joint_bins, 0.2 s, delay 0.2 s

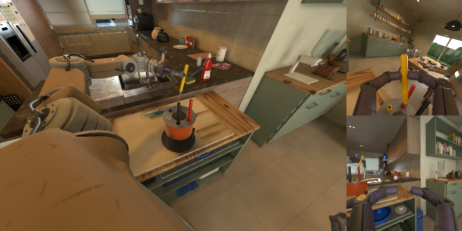R joints -5 33 -14 111 -17 20 125, 429 -159 225, 66 71 24, 74 -67 -6, 23, tips 0 -20 130, 0 19 130. L joints 114 88 -122 84 3 69 -163, 426 403 373, 41 -91 -7, -83 -41 37, 7, tips 0 13 129, 0 -11 129. Torso joints 535. Base. Head 50 42. Camera 71 66 590, 47 57 -67, 77 -64 0

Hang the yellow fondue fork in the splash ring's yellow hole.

128 128 128 128 128 128 128 46 128 128 128 128 128 128 105 113 143 115 159 136 125 0 128 128 128 128 128 128 128 128 128 128 128 128
